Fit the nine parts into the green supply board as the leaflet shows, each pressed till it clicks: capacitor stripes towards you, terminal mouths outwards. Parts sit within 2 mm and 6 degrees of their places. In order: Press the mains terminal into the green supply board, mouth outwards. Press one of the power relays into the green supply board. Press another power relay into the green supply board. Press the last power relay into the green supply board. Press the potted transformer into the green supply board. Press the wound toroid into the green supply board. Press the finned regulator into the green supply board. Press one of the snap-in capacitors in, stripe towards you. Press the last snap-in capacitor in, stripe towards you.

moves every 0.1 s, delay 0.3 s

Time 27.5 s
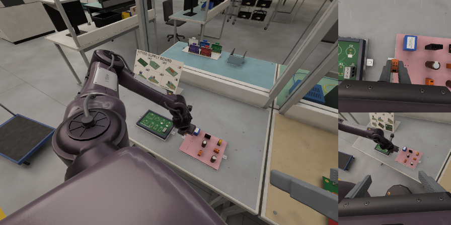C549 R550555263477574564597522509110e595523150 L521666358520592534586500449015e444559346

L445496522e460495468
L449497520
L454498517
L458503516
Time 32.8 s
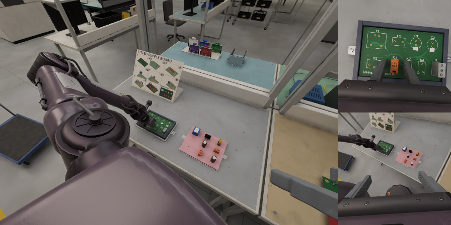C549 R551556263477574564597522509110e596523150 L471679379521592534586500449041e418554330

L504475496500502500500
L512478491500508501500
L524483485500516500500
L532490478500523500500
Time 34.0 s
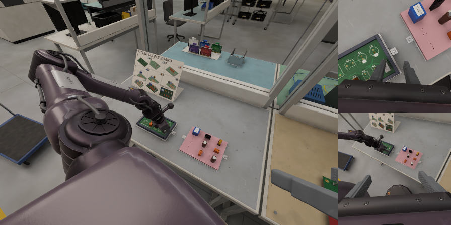C549 R551555263477574564597522509110e596523150 L498666361536592517542500409041e420553332

L545500467500526500500e541510520
L540500471501526500500e541511516
L533503473500525501500
L528504478500522500500
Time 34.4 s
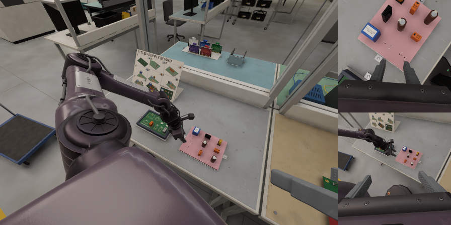C549 R550555263477574564597522509110e596523150 L523666343539592498496500400041e434559341

L522507483500517500500
L514508488500511500500
L507509493500506500500
L503508497500503500500
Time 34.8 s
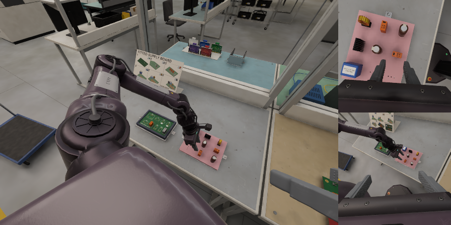C549 R550556263477574564597522509110e595523150 L538668332535592484459500409041e450563347

L500504499
L499501499
hold
hold
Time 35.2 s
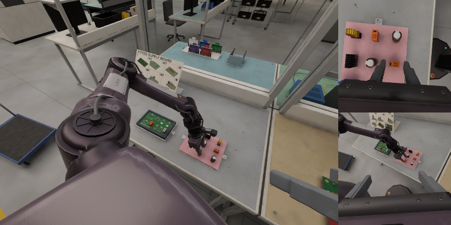C549 R550556263477574564597522509110e595523150 L543672329533592480449500414041e457566348

hold
L500509499
L500518499
L499520499
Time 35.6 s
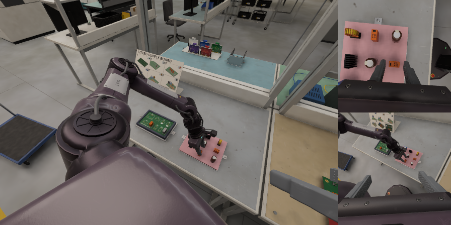C549 R550556263477574564597522509110e596523150 L543672329533592480449500414041e457566348

L499516499
L499509499
L499503499
hold
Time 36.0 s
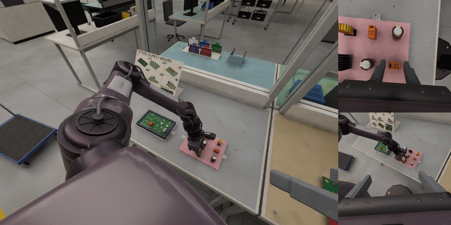C549 R550556263477574564597522509110e595523150 L543679329533592480449500414041e460569347

hold
hold
L500500499500500500460
hold
hold
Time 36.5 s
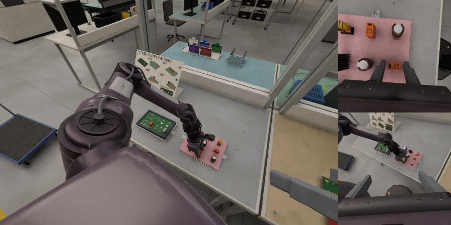C549 R550556263477574564597522509110e596523150 L543681329533592480449500414041e460570347

hold
hold
hold
L499497500
L499490500
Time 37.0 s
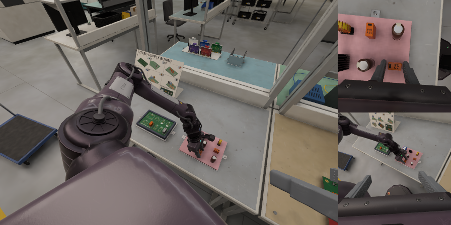C549 R550556263477574564597522509110e595523150 L543681329533592480449500414038e461570347

L499482499
L498476500500496500500
L495474503500490500500
L489478509500478500500
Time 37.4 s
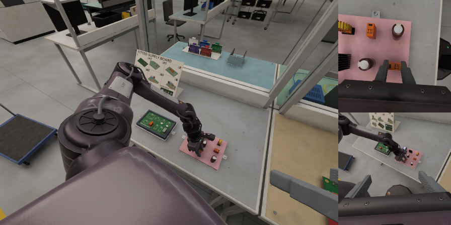C549 R550556263477574564597522509110e595523150 L542680329533592480449500414028e460569347

L482485514500467500500
L478491518500462500500
L477494519501461500500
L475496520501460500500
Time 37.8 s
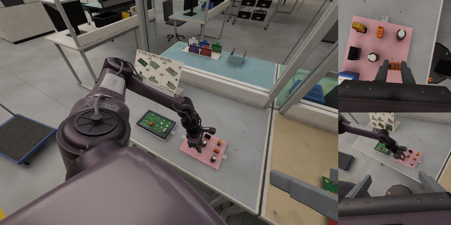C549 R550556263477574564597522509110e595523150 L540669331536592486465500406028e451565347

L473496521500460499500
L469497523500460500500
L466497524500460500500
L465497524500460500500
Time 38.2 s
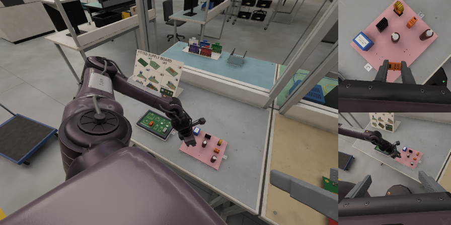C549 R550555263477574564597522509110e596523150 L530666340537592509524500403028e440563343

L464498524500460501500
L464498524500460501500
L464497523501460500500
L463497522501460500500
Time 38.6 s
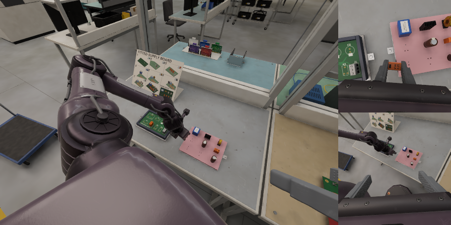C549 R550556263477574564597522509110e596523150 L516665351526592529576499435028e433560341

L464498521500459501500e507500505
L466498518500460501500e512501506
L470498516500460500500
L472500514500460500500
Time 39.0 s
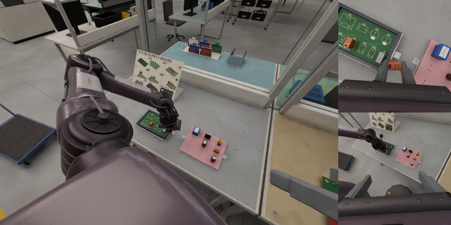C549 R550556263477574564597522509110e596523150 L500664361504592539600499490028e432559340

L473501512500460501500
L476504511500462500500
L479508509500467500500
L486515505500478500500
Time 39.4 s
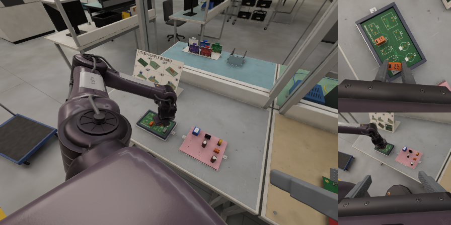C549 R550556263477574564597522509110e596523150 L486664369481592534587499550028e436560342

L494520502500489500500
L497518500500496500500
L499512499
L500507498
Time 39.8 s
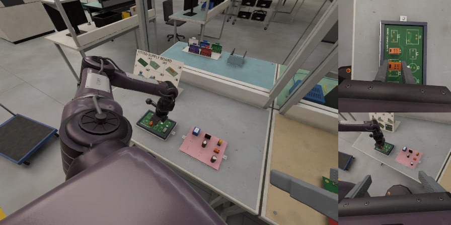C549 R550556263477574564597522509110e596523150 L477669374468592521554500584028e441563343

hold
L500500499
hold
hold
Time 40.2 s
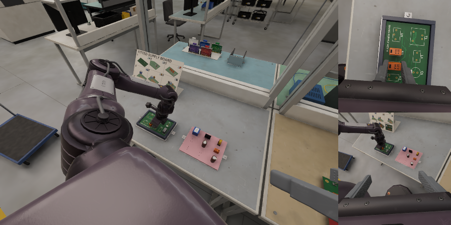C549 R550556263477574564597522509110e596523150 L476675374467592519551500586028e443565344

hold
L500502498
L500504498e505500502
L499503499
hold
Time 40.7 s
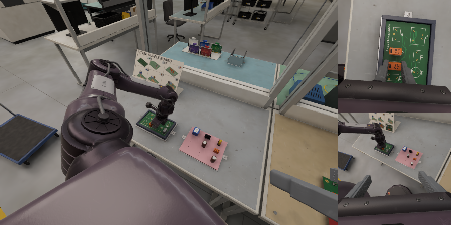C549 R550556263477574564597522509110e596523150 L476676374467592520551500586028e443566344

L499499499
L499499499
L499499498
L499499497
L501499498
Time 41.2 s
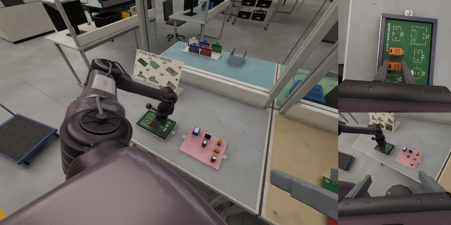C549 R550555263477574564597522509110e596523150 L476677374467592519551500586028e444565344

hold
L501502499
L499504500
hold
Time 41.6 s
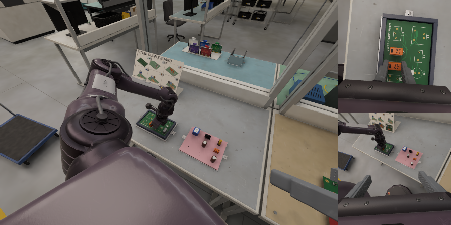C549 R550555263477574564597522509110e596523150 L476677374467592520551500586028e444565344

hold
hold
L500503499
L500506499
L500509499
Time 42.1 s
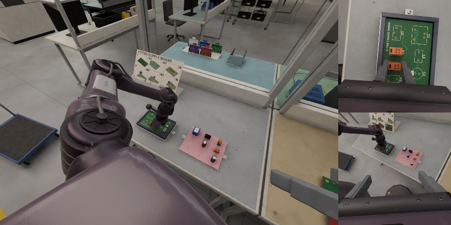C549 R550555263477574564597522509110e596523150 L476678374467592520551500586028e445566345

L500510499
L500510499
hold
L499508499
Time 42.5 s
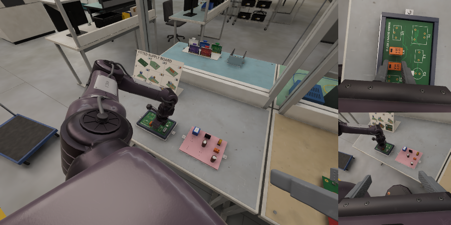C549 R551555263477574564597522509110e596523151 L476678375466592520551500586028e446566346

L499506499
L500504499
L500503499
hold
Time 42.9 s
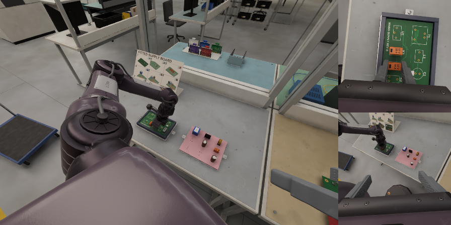C549 R551556263477574564597522509110e596523151 L476678375466592520551500586028e446567346

hold
L500503499500500499513
hold
hold
hold
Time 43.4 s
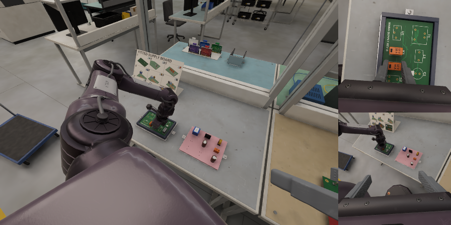C549 R551555263477574564597522509110e596523151 L476678375467592520551500586028e445566345

L499502499
hold
L499497498
L500490498
L500481498
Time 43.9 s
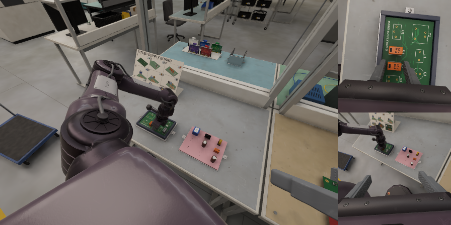C549 R550555263477574564597522509110e596523150 L476679374467592520551500586041e445566344

L502475497500501500500
L506474496500504501500
L517479492500510501500
L528486488500516500500
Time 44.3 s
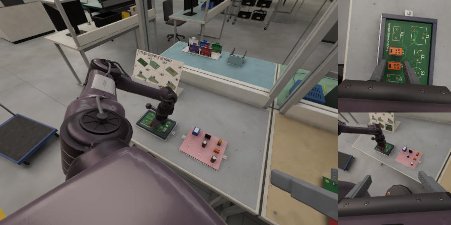C549 R550555263477574564597522509110e596523150 L476675374467592520551500586041e443565344

L536492484500521500500
L541495481500523501500
L547497478501524501500e527505508
L552498476501524500500e533507507
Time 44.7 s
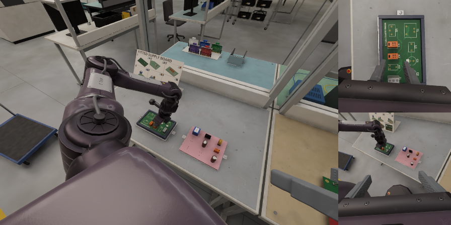C549 R550555263477574564597522509110e596523150 L484666371470592524563500578041e443563344

L554499475500525500500e536509505
L555499474500525500500e538507504
L555499474500525500500
L555498473500525500500
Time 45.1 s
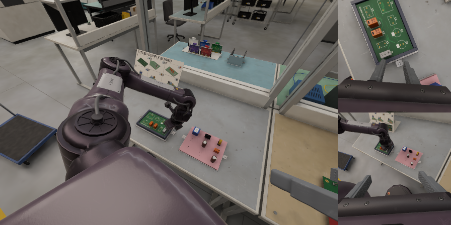C549 R550555263477574564597522509110e596523150 L504665362481592534587500550041e454565347

L555498473501525499500
L555499474501525499500
L551499475500524500500
L547499476500524500500
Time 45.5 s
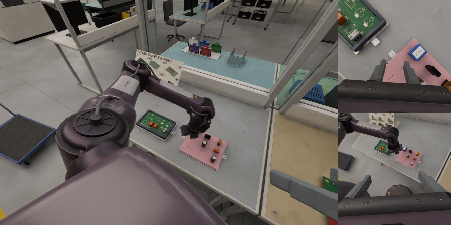C549 R550555263477574564597522509110e595523150 L529665351494592539599501513041e470569348

L541501479500523499500e524499494
L535504483500522499500
L528508486500517499500
L520512489500512500500
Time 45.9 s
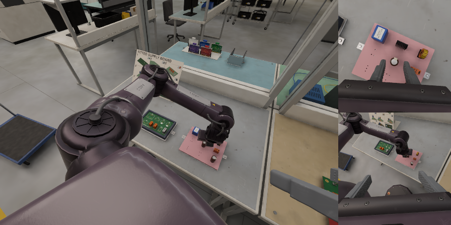C549 R550555263477574564597522509110e595523150 L552665340509592539597501475041e485571345

L510512494500507500500
L503510498
L499506499
L498503499
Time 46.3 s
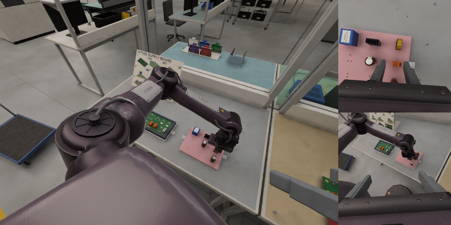C549 R550556263477574564597522509110e595523150 L565669334519592535587501451041e492572343

hold
hold
hold
hold
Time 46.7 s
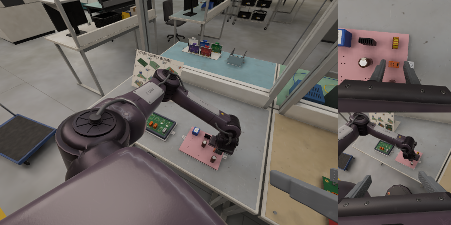C549 R550556263477574564597522509110e595523150 L566672333520592535586501449041e493573342

hold
L498500500
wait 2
L499499500
hold
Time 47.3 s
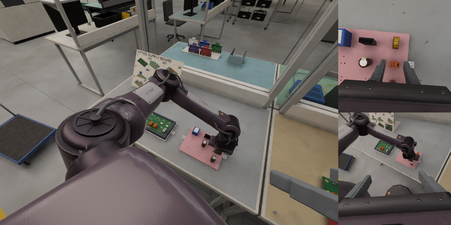C549 R550556263477574564597522509110e595523150 L566672333520592535586500449041e493573342

L499500500
L500508500
L500517499
L499519499
L499515500
L499509500
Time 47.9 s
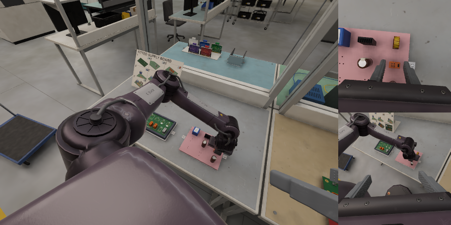C549 R550556263477574564597522509110e595523150 L566675334520592535586501449041e493574342

L499503499
hold
hold
hold
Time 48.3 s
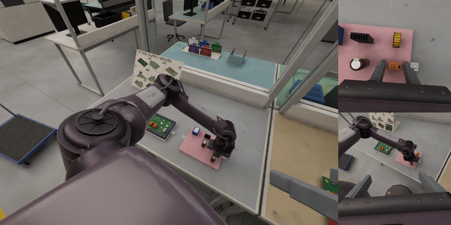C549 R550556263477574564597522509110e595523150 L566681334520592535586501449041e494577340

L499500500500500500460
hold
hold
hold
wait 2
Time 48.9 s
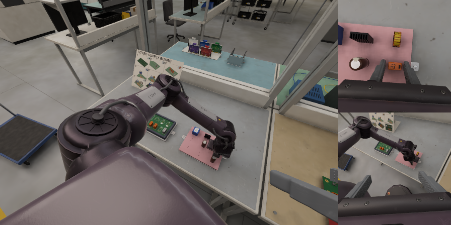C549 R550556263477574564597522509110e595523150 L566681333520592535586500449041e494578340

L499497500
L499490500
L499482499
L499476499
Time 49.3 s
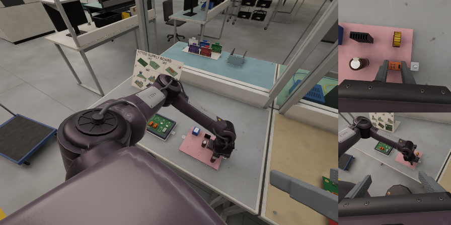C549 R550556263477574564597522509110e595523150 L566681333520592535586501449028e494578340

L499473500
L496473502500502500500
L491474504500505500500
L481481508500512500500e473482512
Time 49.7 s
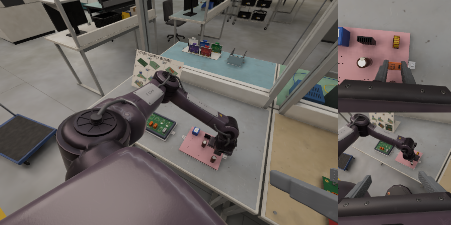C549 R550556263477574564597522509110e595523150 L566673333520592534586500449028e493575342

L471488513500519500500
L464494516500523499500
L459497517499525500500
L453499520499525500500
